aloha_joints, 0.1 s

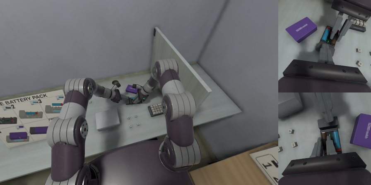R joints 7 47 24 85 58 39 40, 495 -122 29, 8 53 -84, 99 -14 1, 17. L joints -10 59 14 77 75 46 41, 528 -56 43, 6 -72 -69, -100 -7 -1, 0. Torso joints 648. Base. Camera 13 -20 767, 59 -16 -79, -26 -96 0
[-0.182, 1.030, 0.253, 1.338, 1.315, 0.806, 0.720, 0.00, 0.123, 0.816, 0.422, 1.481, 1.021, 0.685, 0.695, 0.18, 0.648, 0.000, 0.000, 0.000]

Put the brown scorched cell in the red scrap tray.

[-0.190, 1.052, 0.253, 1.326, 1.306, 0.791, 0.732, 0.00, 0.124, 0.766, 0.400, 1.514, 0.980, 0.708, 0.746, 0.00, 0.648, 0.000, 0.000, 0.000]
